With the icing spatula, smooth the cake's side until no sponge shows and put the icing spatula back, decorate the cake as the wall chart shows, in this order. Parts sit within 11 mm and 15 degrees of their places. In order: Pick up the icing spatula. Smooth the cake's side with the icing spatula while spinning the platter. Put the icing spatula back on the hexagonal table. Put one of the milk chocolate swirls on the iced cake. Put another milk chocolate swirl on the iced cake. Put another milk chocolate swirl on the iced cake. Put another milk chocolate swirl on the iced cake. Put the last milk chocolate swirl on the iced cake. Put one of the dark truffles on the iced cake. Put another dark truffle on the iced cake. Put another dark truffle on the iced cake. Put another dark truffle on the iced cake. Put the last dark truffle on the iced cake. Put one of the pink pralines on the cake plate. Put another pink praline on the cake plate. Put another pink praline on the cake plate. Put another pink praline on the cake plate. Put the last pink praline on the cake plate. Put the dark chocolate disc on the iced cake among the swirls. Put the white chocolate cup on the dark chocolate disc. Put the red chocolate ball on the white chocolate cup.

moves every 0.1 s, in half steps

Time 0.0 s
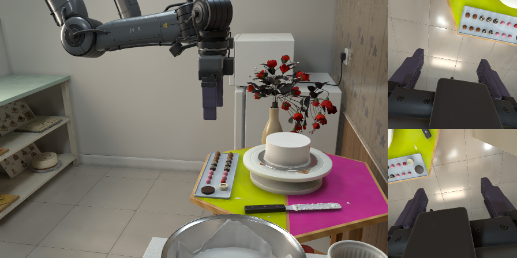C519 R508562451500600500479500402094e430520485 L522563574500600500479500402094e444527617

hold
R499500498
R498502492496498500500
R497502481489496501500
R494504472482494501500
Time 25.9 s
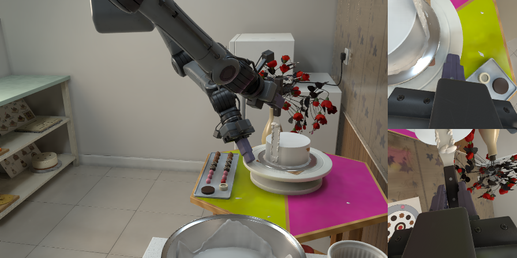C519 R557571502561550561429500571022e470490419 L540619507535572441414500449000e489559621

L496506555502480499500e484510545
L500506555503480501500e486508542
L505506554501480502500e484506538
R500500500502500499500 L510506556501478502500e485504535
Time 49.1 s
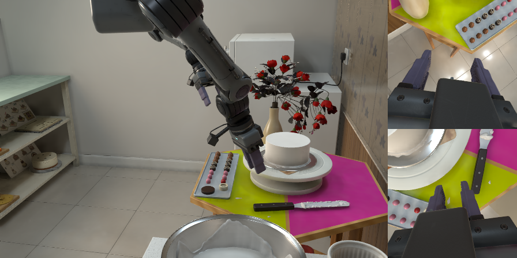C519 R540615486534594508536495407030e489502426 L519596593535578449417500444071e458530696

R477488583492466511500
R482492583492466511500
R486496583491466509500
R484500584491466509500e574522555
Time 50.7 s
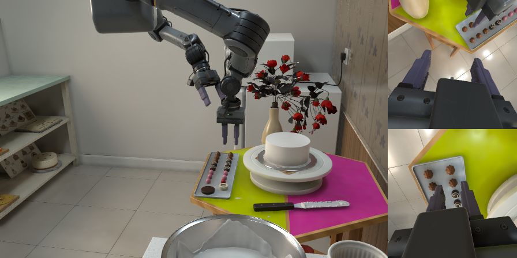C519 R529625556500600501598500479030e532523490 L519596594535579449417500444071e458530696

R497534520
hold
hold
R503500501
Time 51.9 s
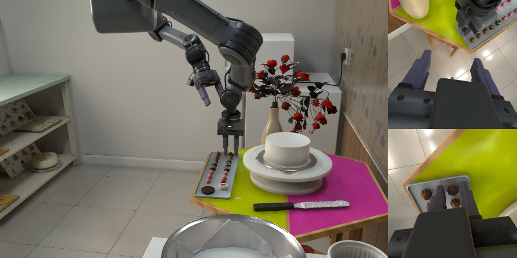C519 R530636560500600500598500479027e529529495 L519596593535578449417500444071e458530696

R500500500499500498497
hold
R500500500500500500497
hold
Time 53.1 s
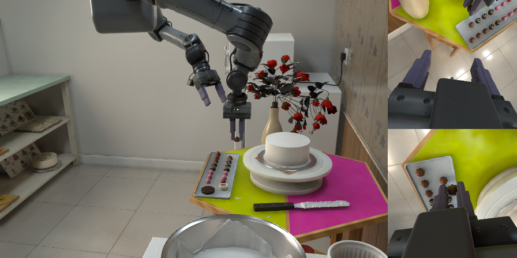C519 R536617552500600500598500479018e534517486 L519596594535578449417500444071e458530696

R559434436
R564438438e502446444
R567444436e499446448
R569450435
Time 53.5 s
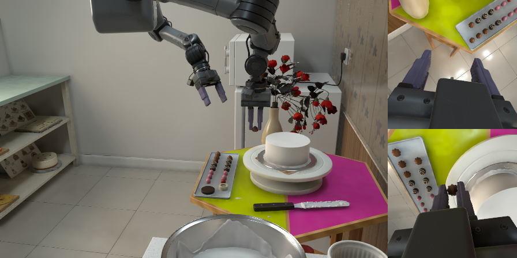C519 R550603538500600500598500479018e534505473 L519596593535578449417500444071e458530696

R571454434
R573460433
R575466429
R574474430
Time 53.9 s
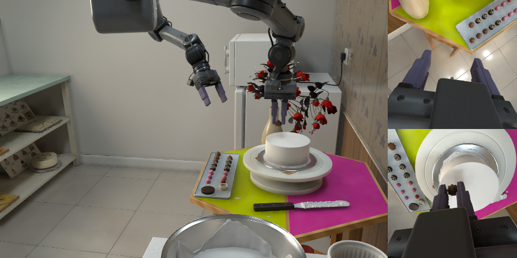C519 R566594523500600500598500479018e532498465 L519596593535578449417500444071e458530696

R573482433
R561500444
R542520461
R521538480
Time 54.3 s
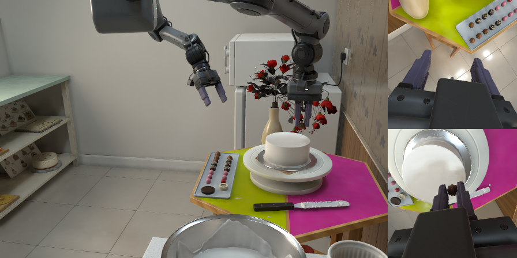C519 R579594510500600500598500479018e532496463 L519596593535578449417500444071e458530696

R508546493e501518511
R502542499e500514509
R500528500
R501512502
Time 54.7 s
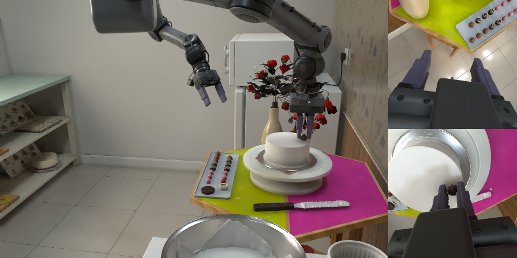C519 R580602510500600500598500479018e532500466 L519596593535579449417500444071e458530696

R502504499
hold
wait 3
R500500500500500500512
hold
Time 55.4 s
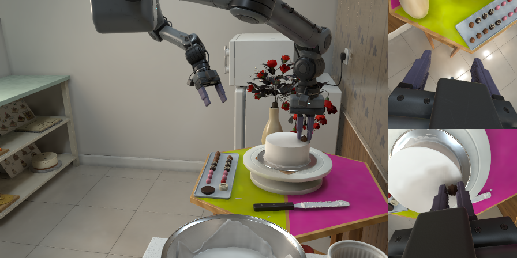C519 R581603510500600499598500479018e532500466 L519596593535578449417500444071e458530696

hold
hold
hold
hold
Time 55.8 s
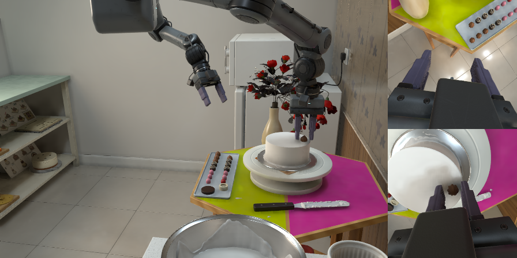C519 R581603510500600499598500479030e532500466 L519596593535578449417500444071e458530696

R500494500
R500470500
R498446501
R490448510
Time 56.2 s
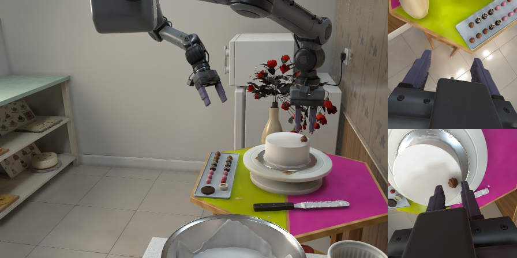C519 R580595510500600500598500479030e532497464 L519596593535578449417500444071e458530696

R473468522
R451490540
R433506557
R423520567e505514513
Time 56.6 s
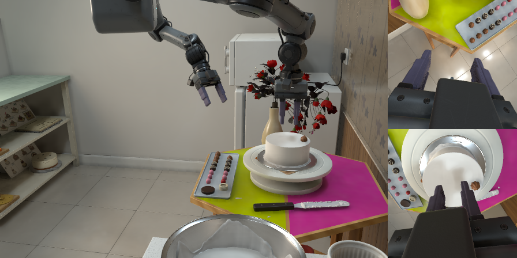C519 R568594520500600499598500479030e532497463 L519596593535578449417500444071e458530696

R421526568
R420530566
R418536567
R420540566
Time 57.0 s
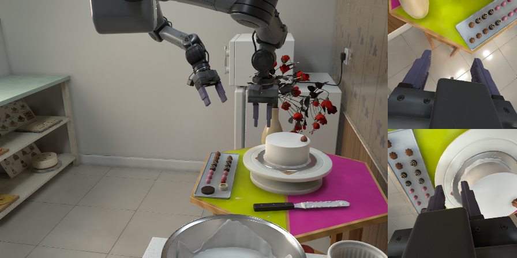C519 R550601535500600499598500479030e533503469 L519596593535578449417500444071e458531696

R424542565
R424546565
R425548564
R426550561
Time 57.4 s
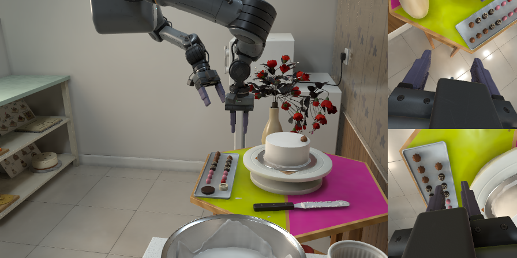C519 R534611549500600499598500479030e534513480 L519596593535579449417500444071e458531696

R428554560e493546558
R432560555e490546560
R440562549e486546553
R459558534
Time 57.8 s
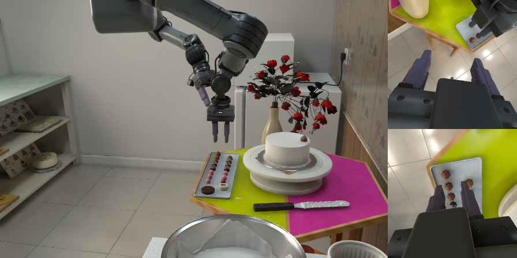C519 R519624561500600499598500479030e532524493 L519596593535579449417500444071e458530696

R478546519
R490526508
hold
R500500500
hold
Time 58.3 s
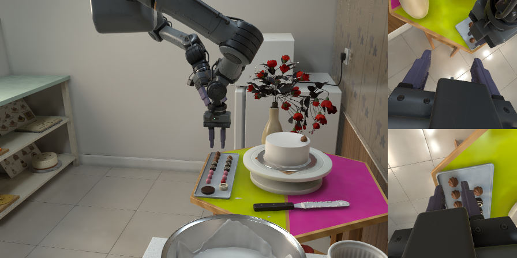C519 R518629562500600499598500479030e530528497 L519596593535578449417500444071e458530696

R502504499502500499497
R502524499
R501542497
R500534500
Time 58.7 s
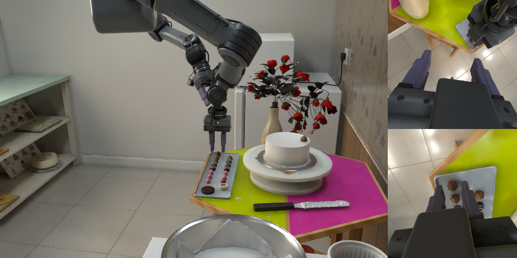C519 R518634562500600500598500479029e528530497 L519596593535579449417500444071e458530696

R500516500500500500497
R502504499501500502497
R502500499500500500497
R502500499502500499497
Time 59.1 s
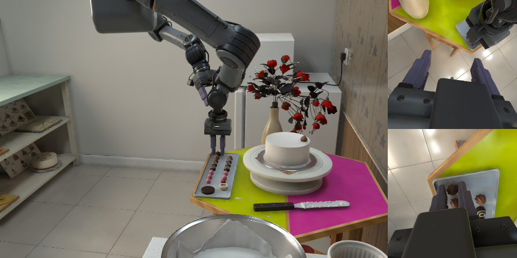C519 R518636562500600500598500479023e528531497 L519596593535578449417500444071e458530696

R498500501502500499497
R500500500500500500497
R500500500500500500497
hold
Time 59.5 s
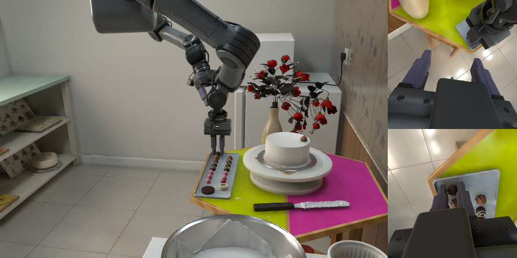C519 R518636562500600501598500479019e527531496 L519596593535578449417500444071e458530696

R500496500500500500497
R500476500
R504452498
R517440489e519466485
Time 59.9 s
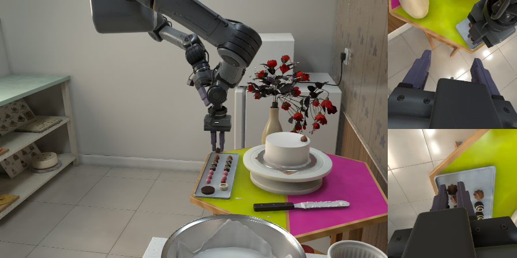C519 R518631562500600501598500479019e529529495 L519596593535578449417500444071e458530696

R531438481e522456479
R551438468
R565440456
R574442448
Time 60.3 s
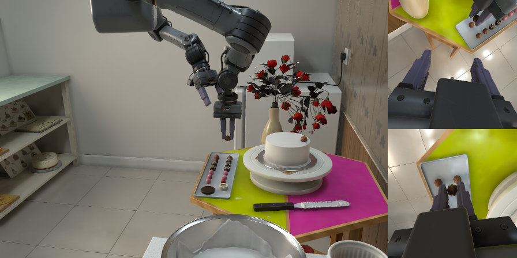C519 R529617555501600501598500479019e533518487 L519596593535578449417500444071e458530696

R577444449
R577448449
R579450448
R579454448
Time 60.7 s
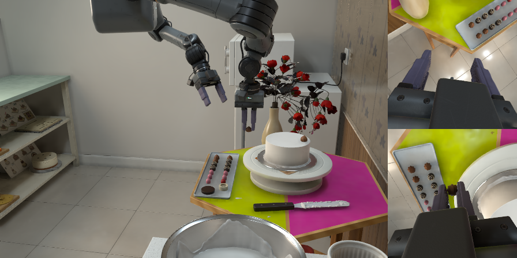C519 R546605543500600501598500479019e534508476 L519596593535578449417500444071e458530696

R580454447
R580456447e503456476
R582460446
R579468448
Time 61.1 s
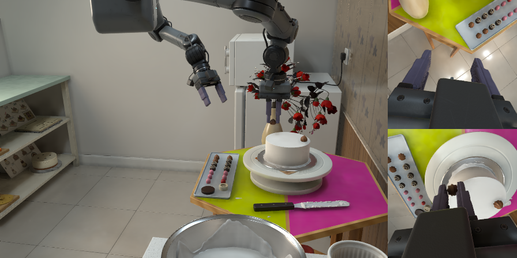C519 R564596531500600501598500479019e534499470 L519596593535578449417500444071e458530696

R573478453
R553500464
R535522476
R517542489
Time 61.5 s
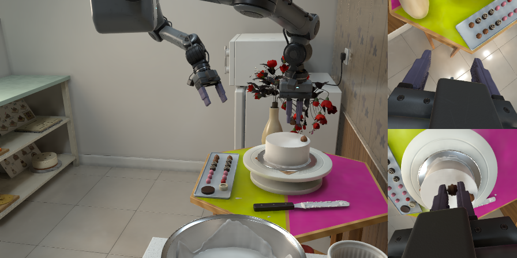C519 R576595523500600501598500479019e535498470 L519596593535578449417500444071e458530696

R505546497
R498536501
R500520500
hold
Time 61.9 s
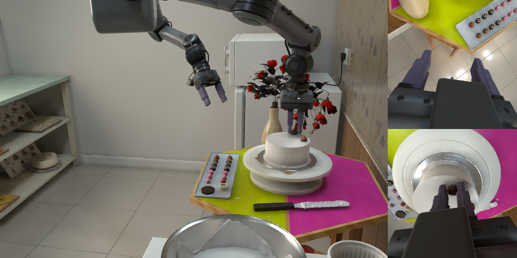C519 R577603523500600501598500479019e534502472 L519596593535578449417500444071e458530696

hold
hold
R500500500500500500512
hold
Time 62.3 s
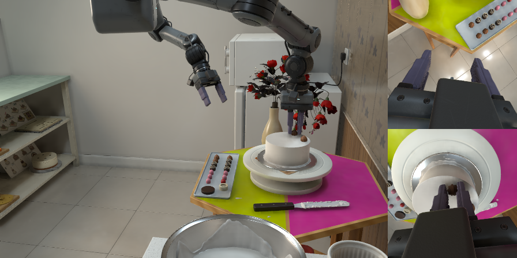C519 R577603523500600501598500479019e534502472 L519596593535578449417500444071e458530696

hold
hold
hold
hold
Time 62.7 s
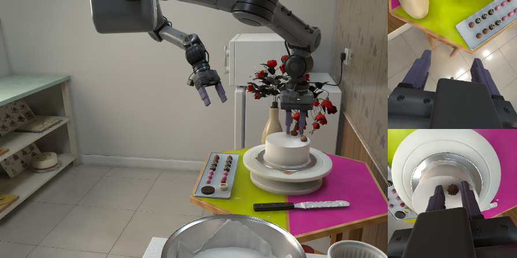C519 R577603523500600501598500479031e534502472 L519596593535578449417500444071e458530696

R500484500
R500454500
R495444503
R486458508e502474492
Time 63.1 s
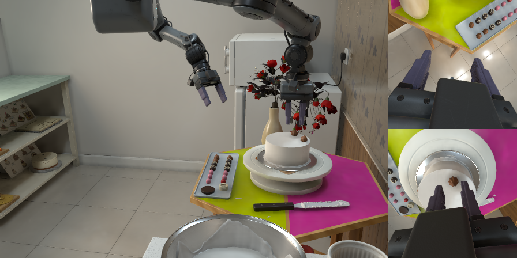C519 R576594523500600501598500479031e534498469 L519596593535578449417500444071e458530696

R468482517
R450500530
R434518538
R426532545
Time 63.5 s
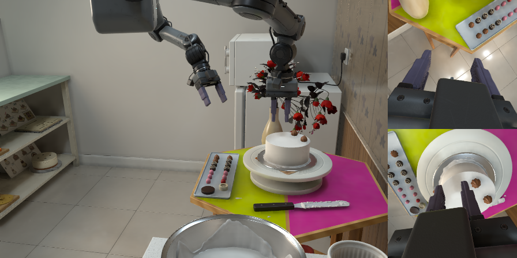C519 R564595530500600501598500479031e534498469 L519596593535578449417500444071e458530696

R423540547
R423544547
R426550545
R427554542e499538532
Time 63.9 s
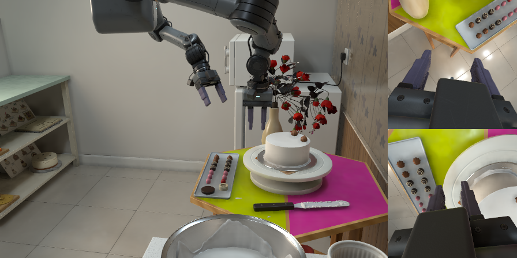C519 R547606540500600501598500479031e534507473 L519596593535579449417500444071e458530696

R429556541
R433560541
R438564536
R445566532
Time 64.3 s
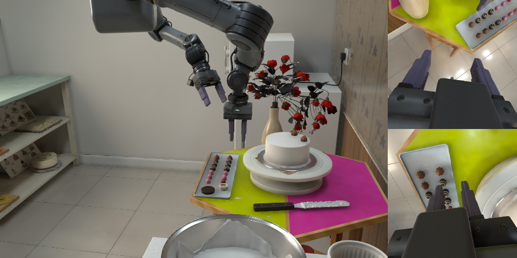C519 R533619549500600501598500479031e532517481 L519596593535579449417500444071e458530696

R459562525
R478552514
R491534505
R498514501
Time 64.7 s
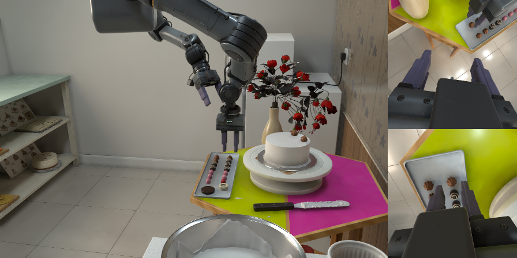C519 R528629552500600501598500479031e530525486 L519596593535579449417500444071e458530696

hold
R500500500
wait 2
R498524501498500501497e500506512
R496544502e495516521
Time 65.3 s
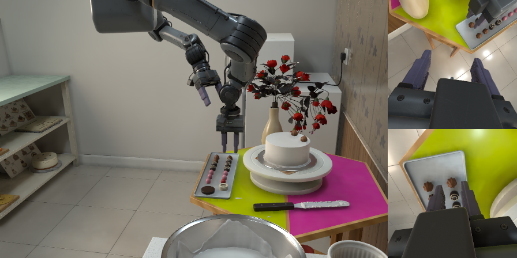C519 R528632551500600500598500479031e529525487 L519596593535578449417500444071e458530696

R496534502
R500514500499502498497
hold
R500500500500500500497
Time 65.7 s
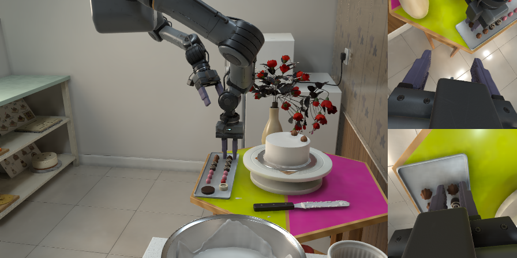C519 R528636552500600499598500478025e529528489 L519596593535578449417500444071e458530696

hold
R500500500500500500497
hold
R500500500500500500497
hold
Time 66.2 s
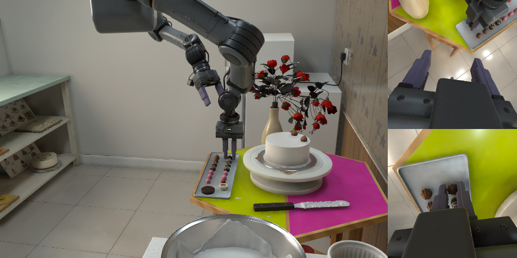C519 R528636552500600500598500478019e529528489 L519596593535578449417500444071e458530696

R500496500500500500497
R500476500
R504452498
R515434490
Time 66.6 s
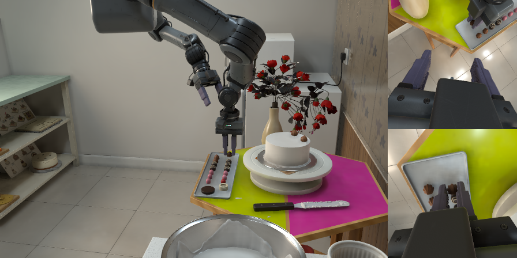C519 R528631552500600500598500478018e530525487 L519596593535578449417500444071e458530696

R525426479
R541422466
R554422457e514440456
R562426450e511438453
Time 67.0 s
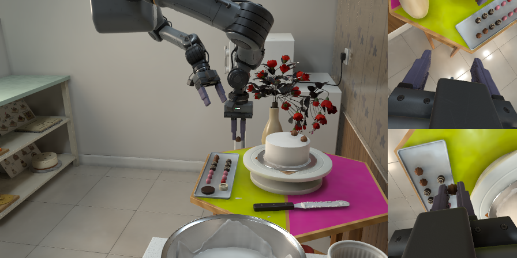C519 R536614545500600500598500478018e533514478 L519596593535578449417500444071e458530696

R565428448
R567432447
R568436445e503430464
R566444446e503432471
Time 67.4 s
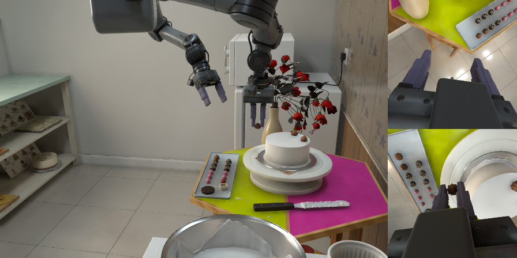C519 R551598533500600500598500479018e533501468 L519596593535578449417500444071e458530696

R562456450e496458475
R546488463e494488485
R530518477e498502496
R514540488
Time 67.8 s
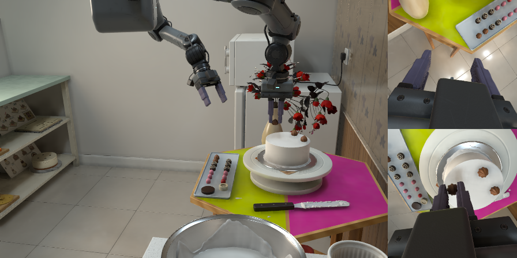C519 R562595524500600500598500479018e533496465 L519596593535578449417500444071e458530696

R505546497
R500536500
R500518500
R500508500
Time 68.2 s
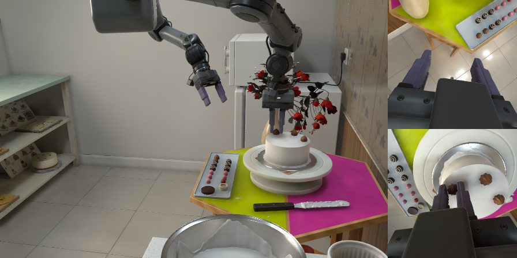C519 R563602524500600500598500479018e533499466 L519596593535578449417500444071e458530696

R500502500
hold
hold
hold
R500500500500500500512
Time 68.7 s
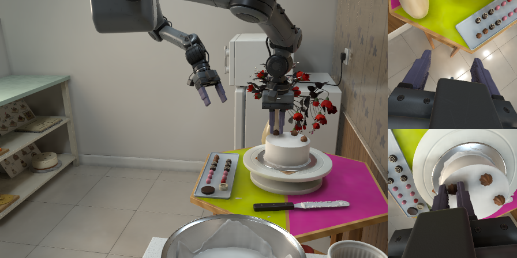C519 R563603524500600500598500479018e533500466 L519596593535578449417500444071e458530696

hold
hold
hold
R500494500
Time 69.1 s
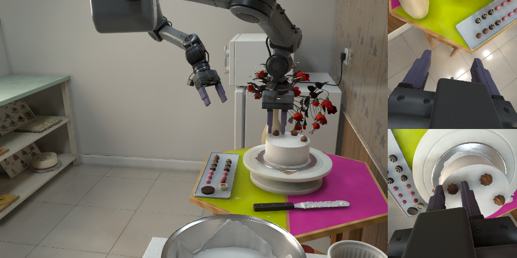C519 R562602524500600499598500479030e533500466 L519596593535578449417500444071e458530696

R500468500
R498444501
R491452505
R478474514
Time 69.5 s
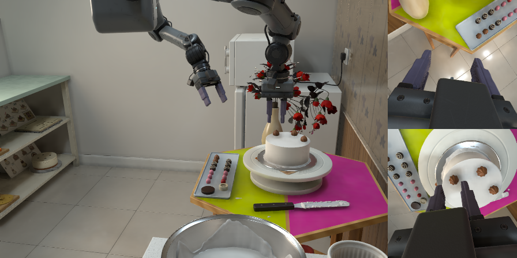C519 R561593525500600500598500478030e532496464 L519596593535578449417500444071e458530696

R457496526
R444514535
R432530542e507520521
R427540547
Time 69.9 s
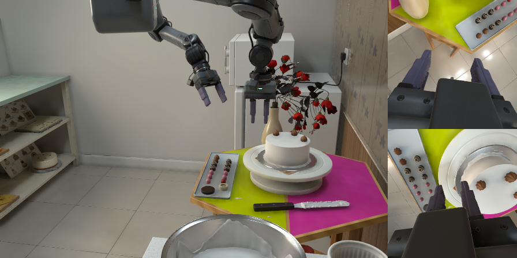C519 R548597533500600499598500479030e533498467 L519596593535578449417500444071e458530696

R428544548
R427548547
R427552547
R432554546
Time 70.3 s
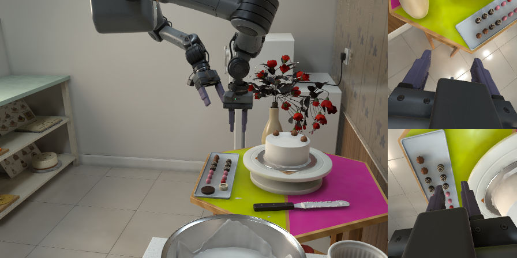C519 R532608543500600499598500479030e534508476 L519596593535579449417500444071e458530696

R434556545
R437560543e495548549
R443564538e491546546
R454562532
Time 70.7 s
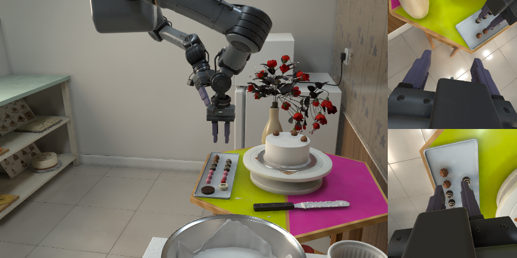C519 R519622552500600499598500478030e533519487 L519596594535579449417500444071e458530696

R469554519
R487542509
R496522502
hold
